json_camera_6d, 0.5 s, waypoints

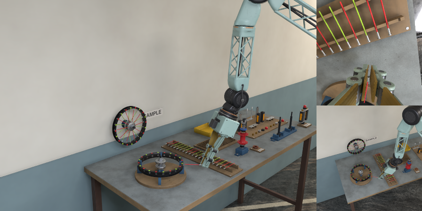R 225 269 1501, -39 91 15, 27 27 -93, 6. Base. Camera 733, 0 -96 -28
{"arm": {"position": [0.225, 0.269, 1.501], "rotation": [0.880, 0.324, 0.348, 0.266, 0.270, -0.925], "gripper": 0.006}, "base": [0.000, 0.000, 0.000]}

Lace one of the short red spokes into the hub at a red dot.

{"arm": {"position": [0.223, 0.269, 1.503], "rotation": [0.908, 0.358, 0.218, 0.121, 0.274, -0.954], "gripper": 0.000}, "base": [0.000, 0.000, 0.000]}
